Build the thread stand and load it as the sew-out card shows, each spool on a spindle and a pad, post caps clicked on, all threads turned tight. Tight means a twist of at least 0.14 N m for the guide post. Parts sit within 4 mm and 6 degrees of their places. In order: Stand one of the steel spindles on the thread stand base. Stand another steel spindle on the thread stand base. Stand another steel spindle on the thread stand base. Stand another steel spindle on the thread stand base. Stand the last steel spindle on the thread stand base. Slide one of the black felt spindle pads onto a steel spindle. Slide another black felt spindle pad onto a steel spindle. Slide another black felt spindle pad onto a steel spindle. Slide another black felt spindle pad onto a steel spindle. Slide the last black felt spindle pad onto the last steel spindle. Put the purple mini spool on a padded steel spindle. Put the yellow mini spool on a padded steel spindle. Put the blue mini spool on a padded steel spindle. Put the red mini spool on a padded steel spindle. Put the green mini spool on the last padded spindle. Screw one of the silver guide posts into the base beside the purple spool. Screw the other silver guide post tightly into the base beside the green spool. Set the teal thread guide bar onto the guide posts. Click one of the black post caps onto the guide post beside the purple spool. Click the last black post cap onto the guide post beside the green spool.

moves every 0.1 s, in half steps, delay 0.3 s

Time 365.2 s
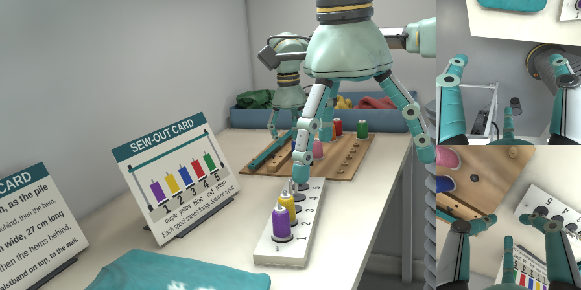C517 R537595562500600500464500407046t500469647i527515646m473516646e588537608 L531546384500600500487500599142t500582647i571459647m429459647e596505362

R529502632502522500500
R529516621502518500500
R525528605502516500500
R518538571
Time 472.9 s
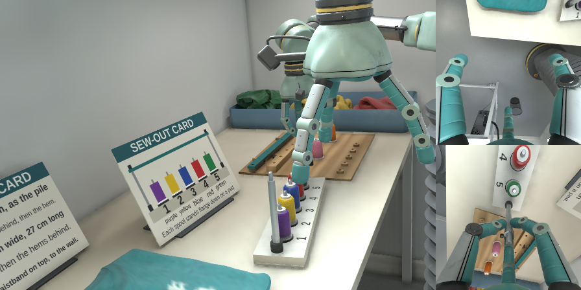C517 R541586546500600500425500566009t500488646i512505646m490507646e583525603 L531546384500600500487500599142t500582647i571459647m429459647e596504362

R502496500500640500500
R502496500502640500500
R504496501502640500500i484496492
R504496499500640500500
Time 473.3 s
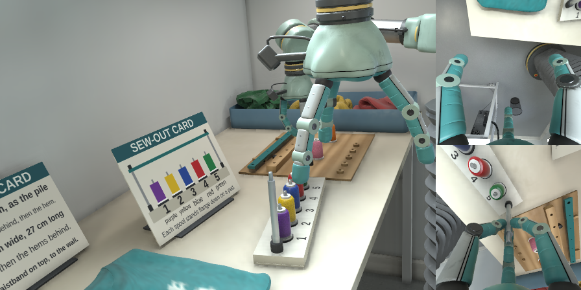C517 R541586546500600500497500600008t500488646i512505646m490507646e583529603 L531546384500600500487500599142t500582647i571459647m429459647e596504362

R504496501500642500500e498514500
R504496501500642500500
R504496501500640500500
R504496499500640500500
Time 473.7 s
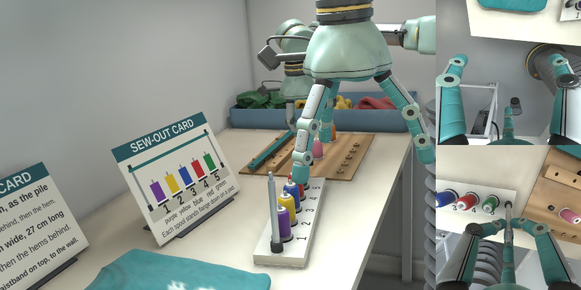C517 R541586546500600500572500570008t500488646i511505646m490507646e582532603 L531546383500600500487500599142t500582647i571459647m429459647e596504362

R504496499500640500500
R504496499500640500500
R504496499500640500500i484497492m512490492
R504496499500640498500
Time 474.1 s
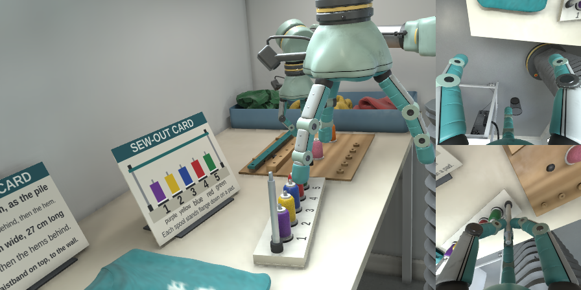C517 R541586546500600499600500494008t500488646i511505646m489506646e582535603 L531546384500600500487500599142t500582647i571459647m429459647e596504362

R504496499500640498500
R504496499500640498500
R504496499502640500500
R502496498502640500500
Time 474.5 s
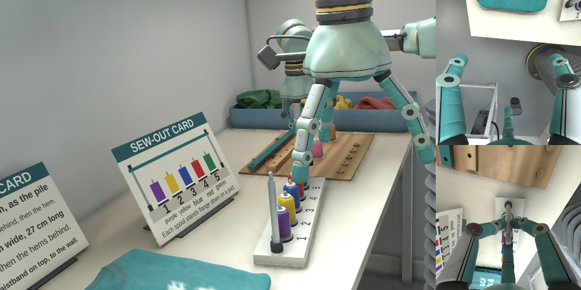C517 R541586546500600499564500423008t500488646i511506646m489506646e582538603 L531546384500600500487500599142t500582647i571459647m429459647e596504362

R502496498500640500500
R502496498500640500500
R502496500500634500500
R502496500500594500500
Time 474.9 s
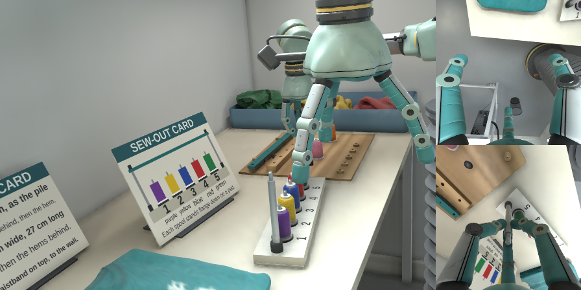C517 R541586546500600500486500401008t500488646i510507646m488505646e581543602 L531546384500600500487500599142t500582647i571459647m429459647e596504362

R502496500500550500500
Rt500506497i490497495m510494495
hold
hold
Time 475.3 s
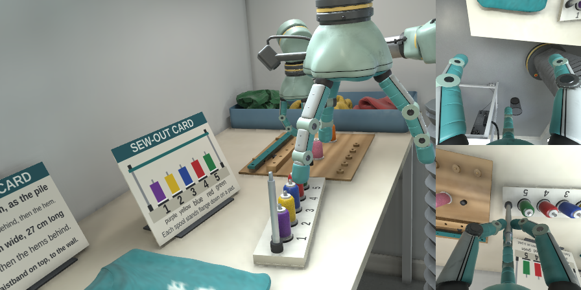C517 R541586546500600500426500433008t500488646i510507646m488505646e581547601 L531546384500600500487500599142t500582647i571459647m429459647e596504362

R502498498500484500500t500505498i492498496m508496496
R502498498500464500500t500502499i497499499m503498499
R502498500500426500500t500499500i501500500m499500500
R502498500500394500500t500498500i502501500m498501500
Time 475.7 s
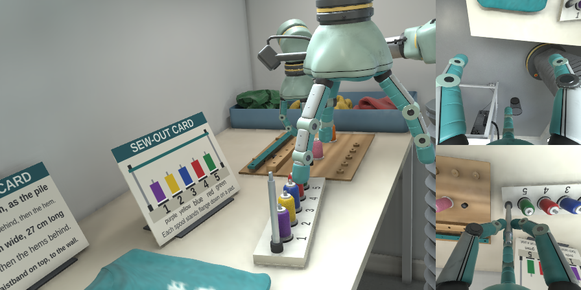C517 R541586546500600500424500435009t500488646i510507646m488506646e581547601 L531546384500600500487500599142t500582647i571459647m429459647e596504362

R502498500500372500500
R502496500500362500500
R504496501500360500500
R504496501498360500500
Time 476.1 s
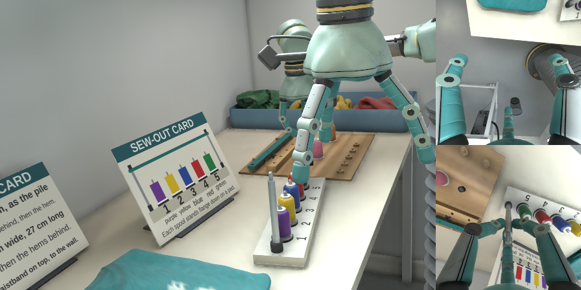C517 R541586546500600500460500408013t500486646i512508646m486506647e581545601 L531546384500600500487500599142t500582647i571459647m429459647e596504362

R502498498498360500500i501500500
R502498498498360500500m500501500
R502498498500360502500
R502496500500360502500
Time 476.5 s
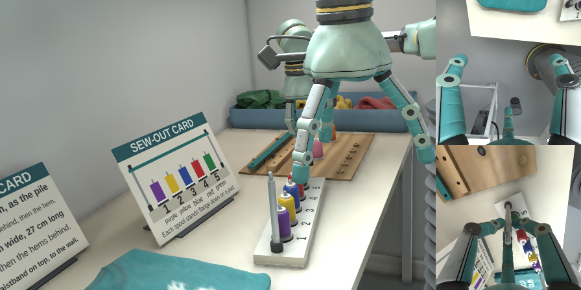C517 R541586546500600500540500408014t500485646i512509646m486507646e582540602 L531546384500600500487500599142t500582647i571459647m429459647e596504362

R502496500500358502500
R502496500500358500500
R502498500500360500500
R502498500500360500500
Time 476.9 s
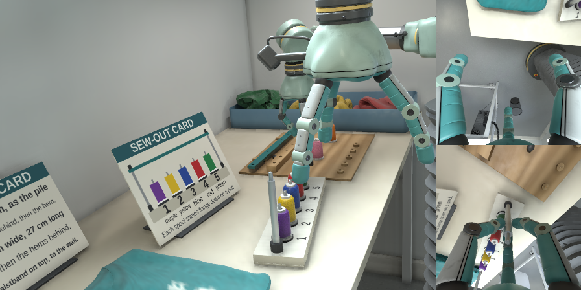C517 R541586546500600500594500467015t500485646i513508646m486507646e582536603 L531546384500600500487500599142t500582647i571459647m429459647e596504362

R502498498500360500500
R502496498500360500500
R502496498500360500500
R504496501500360500500
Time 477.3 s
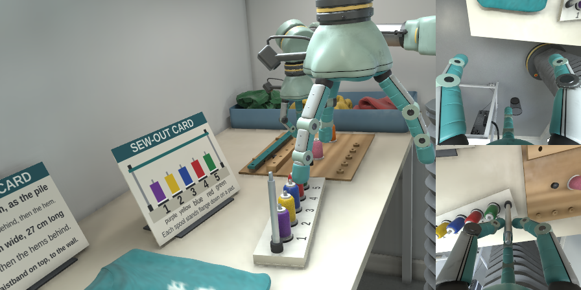C517 R541586546500600500588500548015t500485646i513509646m486507646e582533603 L531546384500600500487500599142t500582647i571459647m429459647e596504362

R504498501500358500500
R502498500500358500500
R502498500500360500500
R502496500498360500500
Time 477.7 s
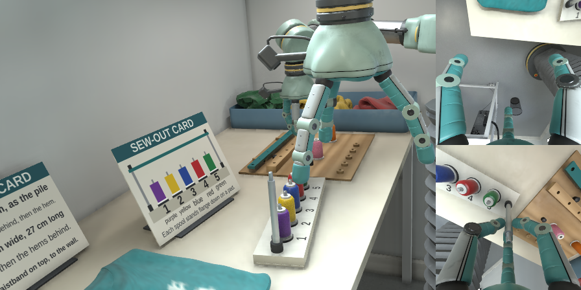C517 R541586546500600501525499597015t500485646i513509646m486507646e582529603 L531546384500600500487500599142t500582647i571459647m429459647e596504362

R502496500498360500500t500499500
R502498500500360500500
R502498500500360500500i501500500
R502498498500366500500
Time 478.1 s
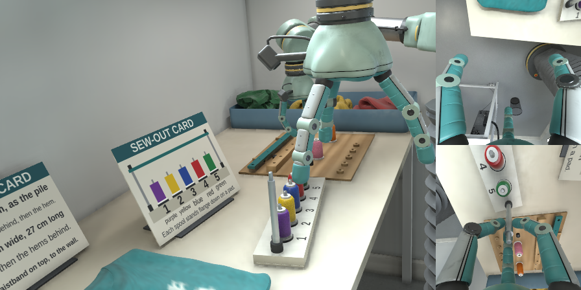C517 R541586546500600500445500584015t500485646i513509646m486507646e583527603 L531546383500600500487500599142t500582647i571459647m429459647e596504362

R502496498500404500500
hold
Rt500499500m500501500
R502498500
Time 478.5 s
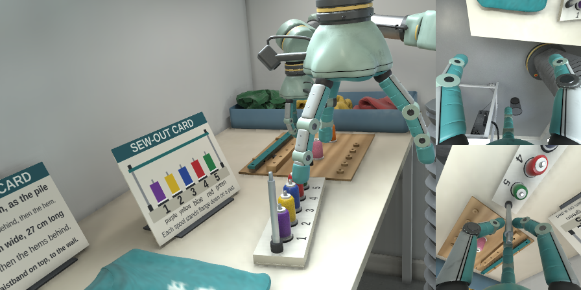C517 R541586546500600500404500527016t500484646i514509646m486507646e583524603 L531546384500600500487500599142t500582647i571459647m429459647e596504362

hold
R502498500500500500500
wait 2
R502498500500504500500t500504500i497497500m504498500
R502498500500510500500
R502498500500518500500t500504500i496498500m504498500
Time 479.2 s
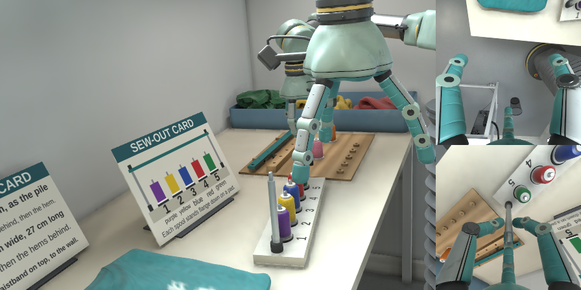C517 R541586546500600500400500505017t500483646i514509646m486508647e583523603 L531546384500600500487500599142t500582647i571459647m429459647e596504362

R502496500500532500500t500504500i500501500m501500500
R502496500500566500500t500503498i495497497m506497497
R502498498500602500500t500507496i489494493m511493493
R502498498500628500500t500510494i484491490m515489490
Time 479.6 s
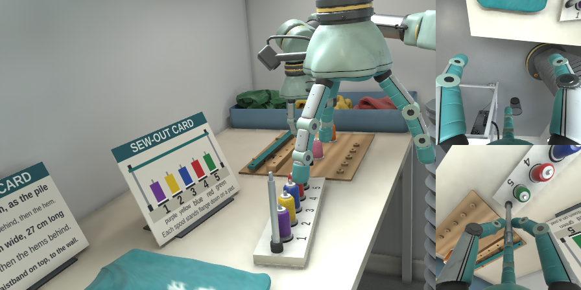C517 R541586546500600500401500512011t500487647i512507647m488507647e583523603 L531546384500600500487500599142t500582647i571459647m429459647e596504362

R502498498500638500500i484493491
R502496500502640500500m513490492
R504496501502640500500t500510495i485495492
R502496500502640502500m512490492
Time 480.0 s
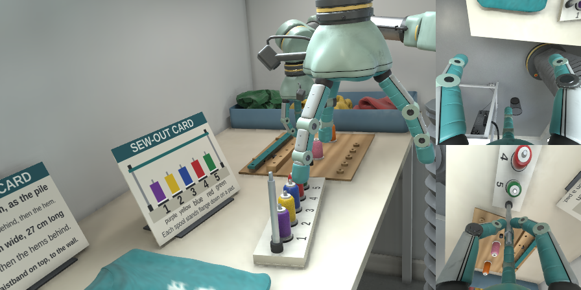C517 R541587546501600500424500565009t500488646i512505646m490507646e583525603 L531546384500600500487500599142t500582647i571459647m429459647e596504362

R502496498500642502500
R502496500500642502500e496510497
R504496501500642500500
R504496501500640500500
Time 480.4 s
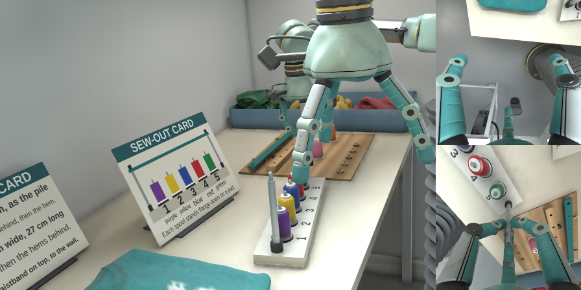C517 R541587546500600500496500600008t500488646i512505646m490507646e582528603 L531546383500600500487500599142t500582647i571459647m429459647e596504362

R504496501500640500500
R504496501500640500500
R504496501500640500500i484496492m512489491
R504496501500640500500
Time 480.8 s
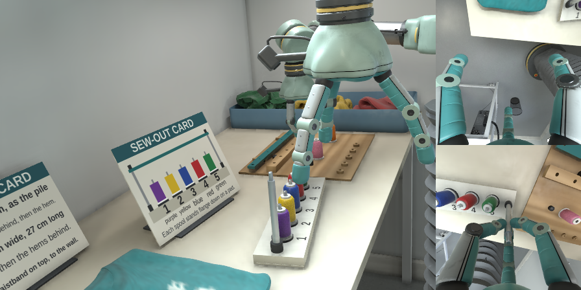C517 R541587546500600500571500571008t500488646i512505646m490507646e582531603 L531546383500600500487500599142t500582647i571459647m429459647e596505362

R504496501500642500500
R504496499500642500500
R504496499500642500500
R502496498500640500500
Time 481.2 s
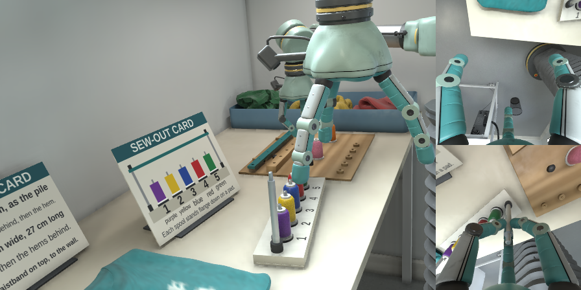C517 R541587546500600500600500496008t500487646i511505646m489506646e582534603 L531546384500600500487500599142t500582647i571459647m429459647e596505362

R504496499500640498500
R502496498500640498500
R502496498500640500500
R502496498500640500500i486495493m514491491
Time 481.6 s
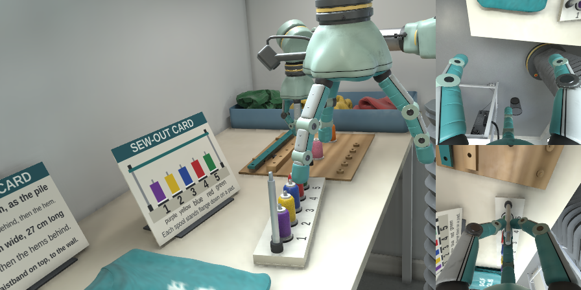C517 R541587546500600500564500423008t500488646i511506646m489506646e582538603 L531546384500600500487500599142t500582647i571459647m429459647e596505362

R504496501500640500500
R504496501500640500500
R504496501500634500500
R504496499500596500500
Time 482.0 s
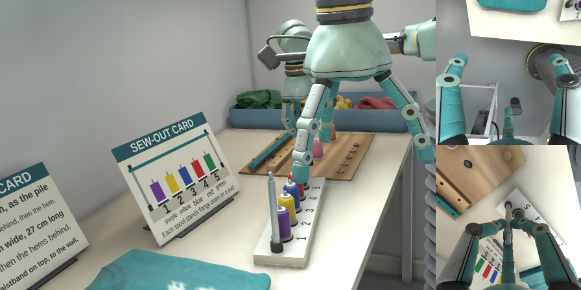C517 R541587546500600500487500401008t500488646i510506646m489506646e582542602 L531546384500600500487500599142t500582647i571459647m429459647e596505362

hold
hold
hold
hold
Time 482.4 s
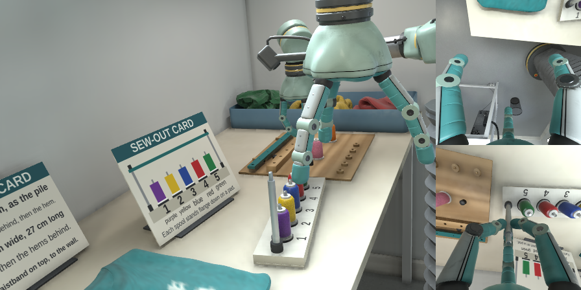C517 R541587546500600500426500433008t500488646i511506646m489506646e581547601 L531546384500600500487500599142t500582647i571459647m429459647e596505362

R502496498500484500500t500508496i490495494m511493494
R502496500500464500500t500503499i496498498m504497498
R502496500500430500500t500499500i501500500m499500500
R502496500500400500500t500498500i502501500m498501500
R502498500500380500500
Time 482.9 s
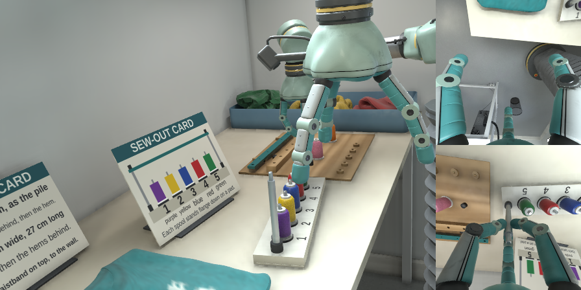C517 R541587546500600500425500434009t500488646i510506646m489506646e581547601 L531546384500600500487500599142t500582647i571459647m429459647e596505362

R502498500500372500500
R502498500500370500500
R502498498500368500500
R502498498500368500500
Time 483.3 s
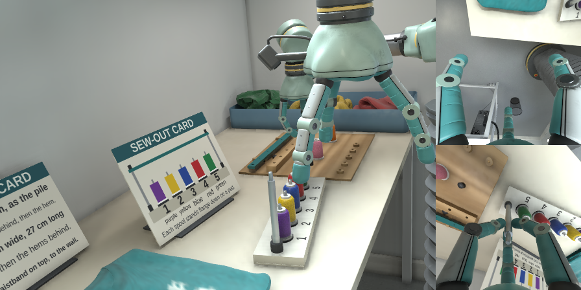C517 R541587546500600500467500406013t500486646i512508646m486507647e581544602 L531546383500600500487500599142t500582647i571459647m429459647e596505362

R502496498500368502500
R502496500500370502500
R502496500500370500500
R502498500500370500500
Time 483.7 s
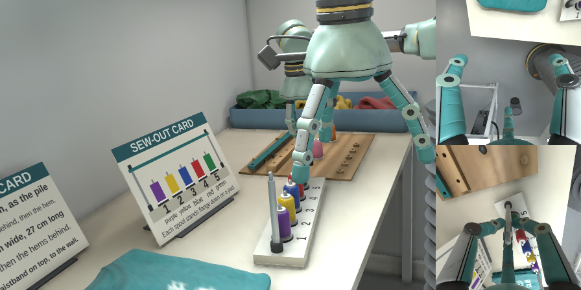C517 R541587546501600500542500409014t500485646i512508646m486507647e582539602 L531546384500600500487500599142t500582647i571459647m429459647e596505362

R502498498500368500500t500500499
R502498498500368500500
R504496501500368500500
R502496500500370500500
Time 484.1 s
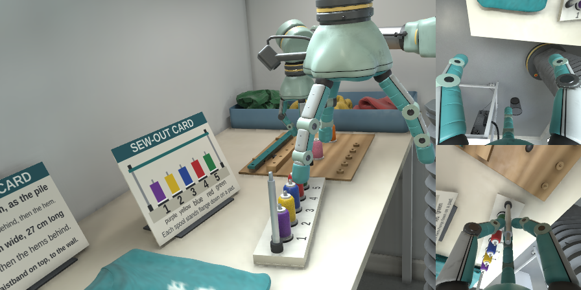C517 R541587546500600500593500464014t500485646i512508646m486507647e582536603 L531546384500600500487500599142t500582647i571459647m429459647e596505362

R504496501498370500500
R502498500500370500500
R504498501500370500500
R502498500500368500500t500500501
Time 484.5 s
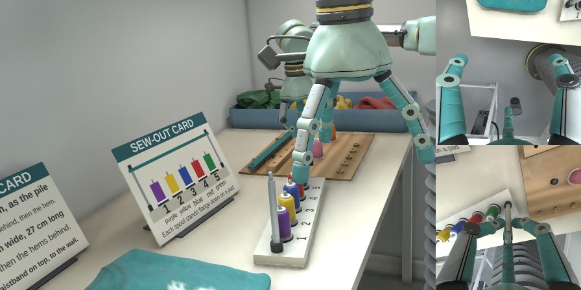C517 R541587546500600500592500540014t500485645i513508646m486507647e582532603 L531546384500600500487500599142t500582647i571459647m429459647e596505362

R502496498500368500500
R502496498500368500500
R502496498500370500500t500501500
R502498500498370500500
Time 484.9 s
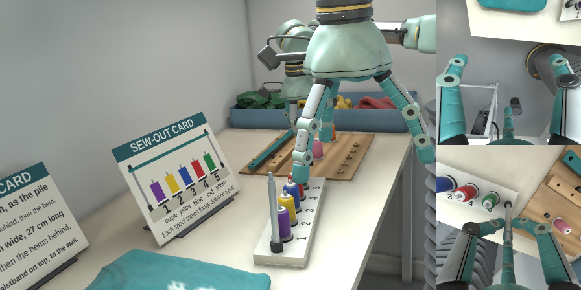C517 R541587546500600500538499592014t500485646i513508646m486507647e582530603 L531546384500600500487500599142t500582647i571459647m429459647e596505362

R502498500498370500500
R502498500500370500500
R502496500500368500500
R502496498500368500500
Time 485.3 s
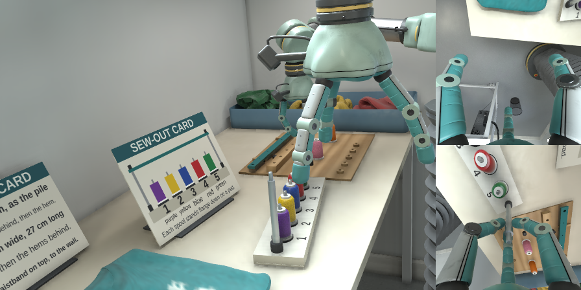C517 R541587546500600500463500593014t500485646i513508646m486507647e583527603 L531546384500600500487500599142t500582647i571459647m429459647e596505362

R502498500500376500500
R502498500500412500500
Rt500499500m500501500
R502498500500484500500
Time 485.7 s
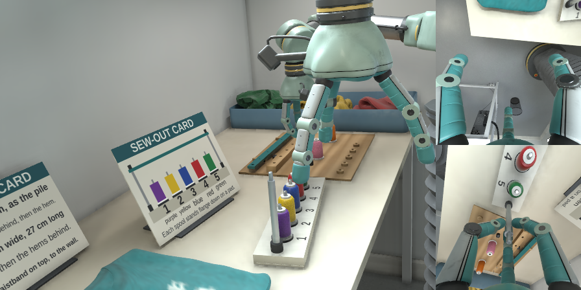C517 R541587546500600500408500540014t500486646i513508646m486507647e583524603 L531546384500600500487500599142t500582647i571459647m429459647e596505362

Ri501500500
hold
hold
R504496499500504500500t500504500i497498500m504497500
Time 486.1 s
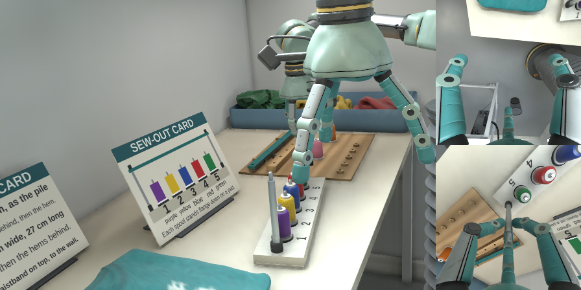C517 R541587546500600500400500503014t500485646i513508646m486508647e583523603 L531546384500600500487500599142t500582647i571459647m429459647e596505362

R504496499500510500500
R502496498500520500500t500504500i496498500m505497500
R502498500500532500500t500501499i498499499m504498498
R502498500500564500500t500506497i492495495m509495494
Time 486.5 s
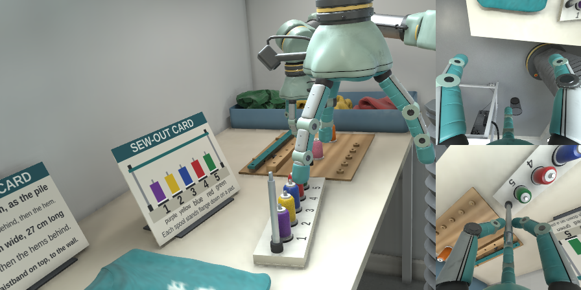C517 R541587546500600500400500503012t500486646i513507646m487507647e583523603 L531546384500600500487500599142t500582647i571459647m429459647e596505362

R502498500500596500500t500510494i487493491m514491490
R502498498500620500500t500509495i487494492m512491492
R502496498500628500500t500507497i489497495m509493495
R502496498502630500500t500507497i489497495m509492494
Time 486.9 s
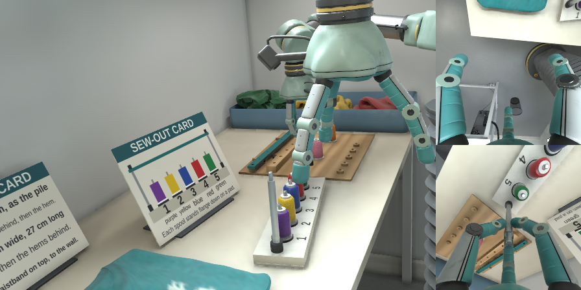C517 R541587546500600500404500528009t500488646i512506646m489507647e583524603 L531546384500600500487500599142t500582647i571459647m429459647e596505362

R502496500502632500500t500508496i487496494m511491493
R502496500500632500500t500510495i485495492m513490492
R502496500500632502500m513490491
R504496501500632502500e496510497
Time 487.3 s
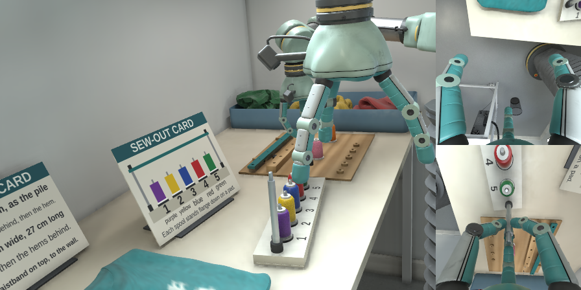C517 R541587546501600500448500586009t500488646i512506646m490507646e583527603 L531546384500600500487500599142t500582647i571459647m429459647e596505362

R504496501502630500500
R504496501500630500500
R502496500500632500500
R504496501500632500500
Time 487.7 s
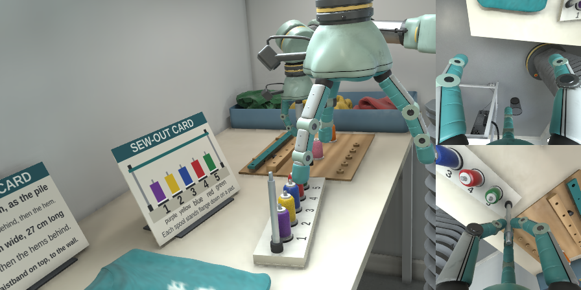C517 R541587546500600500523500597008t500488646i512506646m490506646e583529603 L531546384500600500487500599142t500582647i571459647m429459647e596504362

R504496501500632500500
R504496501500630500500
R504496501500632500500
R504496501500632500500
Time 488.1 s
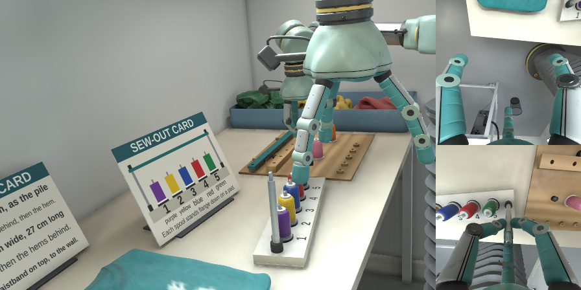C517 R541587546500600500584500554008t500488646i512505646m490506646e582532603 L531546383500600500487500599142t500582647i571459647m429459647e596504362

R504496499500632500500
R504496499500630500500
R504496499500630498500
R504496499500630498500
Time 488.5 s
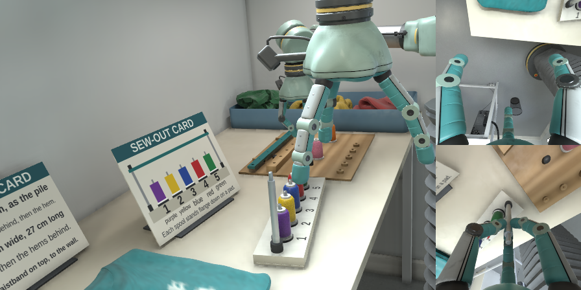C517 R541587546500600499598500479008t500488646i511505646m489506646e582535603 L531546383500600500487500599142t500582647i571459647m429459647e596504362

R504496499500632498500t500511494i485496492m513490491
R504496499500632500500
R504496499500632500500
R504496499500630500500
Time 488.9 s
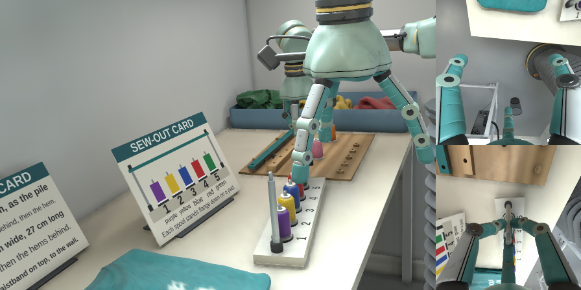C517 R541587546500600499556500417008t500488646i511505646m489506646e582539603 L531546384500600500487500599142t500582647i571459647m429459647e596504362

R504496499500630500500
R502496498500630500500
R502496498500624500500
R502496498500588500500
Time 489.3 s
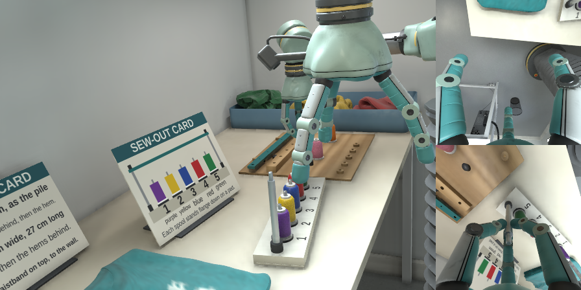C517 R541587546500600500491500400008t500488646i511506646m489506646e582543602 L531546384500600500487500599142t500582647i571459647m429459647e596504362

R502496498500548500500
Rt500506497i490498495m509492494
hold
hold
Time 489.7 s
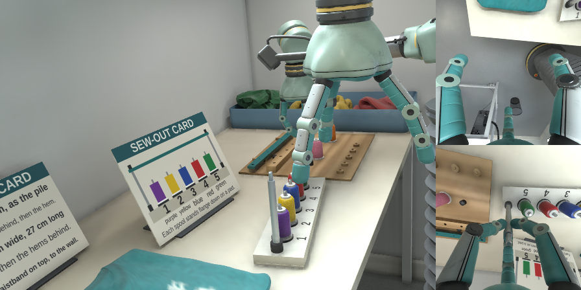C517 R541587546500600500426500433008t500488646i511506646m489506646e581547601 L531546384500600500487500599142t500582647i571459647m429459647e596504362

Ri490497495m510493494
hold
hold
hold
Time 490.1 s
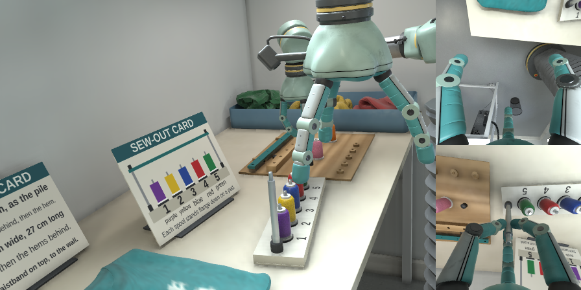C517 R541587546500600500424500435009t500488646i511507646m488506646e581547601 L531546384500600500487500599142t500582647i571459647m429459647e596504362

hold
R502496498500484500500t500504498i495498498m505496497
R502496498500464500500t500501500i499500500m501500500
R502496498500430500500t500499500i501501500m499501500
R502496498500400500500t500498500i502501500m499501500
R502496500500380500500
R502496500500372500500i501500500
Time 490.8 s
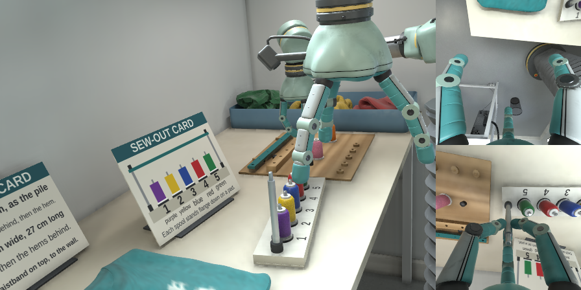C517 R541587546500600500429500429010t500487646i511507646m487506647e581547601 L531546384500600500487500599142t500582647i571459647m429459647e596504362

R504498501500370500500
R504498501500370500500
R502498500500370500500
R502496498500368500500
